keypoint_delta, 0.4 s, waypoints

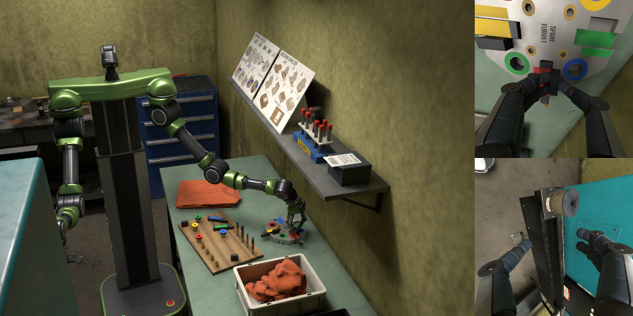R -636 1157 1208, 17 74 -65, 20 -67 -71, 70, tips 0 -44 146, 12 43 147, -12 43 147. L 267 1322 1817, 2 99 -12, 91 3 42, 8, tips 0 13 145, 12 -11 147, -12 -11 147. Base. Camera 1386, -1 46 89, 100 1 0

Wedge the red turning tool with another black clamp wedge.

R500500500499503503501497497t500499500i500501500m500501500 L507504485482501519496501526t500487494i500514494m500512495 B500500500
